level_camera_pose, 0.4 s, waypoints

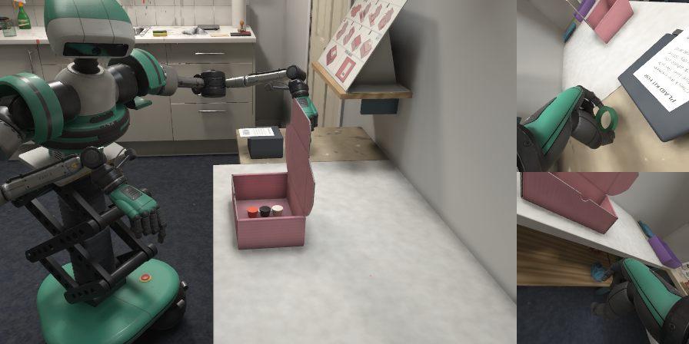R -257 605 897, 8 100 -4, 91 -9 -41, 32, tips 15 15 125, 15 79 125, 7 44 74, -10 40 66, -21 39 59. L 157 560 1436, 13 99 2, -11 -1 99, 31, tips 15 -15 124, 15 -78 125, 6 -44 66, -9 -40 59, -21 -40 53. Base. Camera 1415, 0 43 90, 100 -1 0
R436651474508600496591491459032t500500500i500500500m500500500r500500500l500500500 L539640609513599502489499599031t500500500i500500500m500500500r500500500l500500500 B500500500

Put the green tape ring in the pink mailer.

Rt500499500 L539640608513599502489499599017t501482497i502518497m500499497r499498498l500498498
